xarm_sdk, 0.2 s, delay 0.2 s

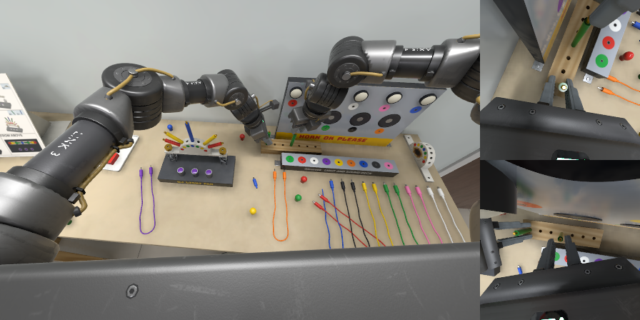R 565 -228 127, 25 6 -97, 23 -97 0, 20. L 580 -133 59, 3 -50 -87, -100 -6 0, 20. Base. Camera 120 -4 640, 54 -2 -84, -4 -100 0
right.set_servo_cartesian([565.5, -227.9, 127.3, -179.9, -15.2, 13.5])
right.set_gripper_position(153)
left.set_servo_cartesian([579.6, -133.2, 59.1, 179.9, -30.1, -86.5])
left.set_gripper_position(153)
base.move(0.0, 0.0, 0.0)

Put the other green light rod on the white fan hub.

right.set_servo_cartesian([567.3, -228.1, 126.9, -180.0, -15.4, 13.7])
left.set_servo_cartesian([579.2, -132.9, 57.7, 180.0, -30.1, -86.5])
left.set_gripper_position(0)
base.move(-0.1, 0.0, 0.0)
